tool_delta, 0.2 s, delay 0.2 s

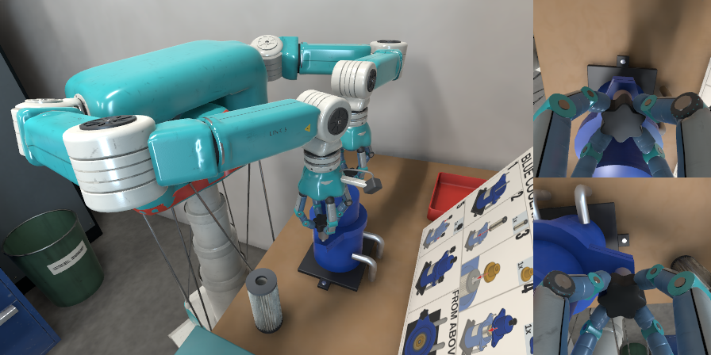R 60 407 457, 0 100 0, -98 0 -20, 30, tips 0 -22 123, 23 0 123, 0 22 123, -22 0 123. L 145 405 612, -1 100 0, 94 1 33, 30, tips 0 22 122, 23 0 122, 0 -22 122, -23 0 122. Base. Camera 596, -6 54 84, 99 12 0

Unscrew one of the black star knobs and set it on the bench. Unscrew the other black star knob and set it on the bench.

R500500487500500500485t500523487i469499482m500470482r532499481 L499500487500500500485t500480489i471501484m500528483r530501482 B500500500
